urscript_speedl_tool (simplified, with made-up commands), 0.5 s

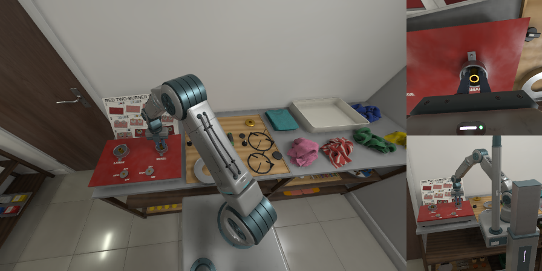R -246 655 455, 1 99 -14, 100 0 9, 19. Base. Camera 759, 0 78 63, 100 0 0

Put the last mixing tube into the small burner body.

speedl(in_tool([0.000, -0.001, -0.002, 0.00, 0.00, 0.00]), a=5)
rq_move(175)
set_base([0.000, 0.000, 0.000])
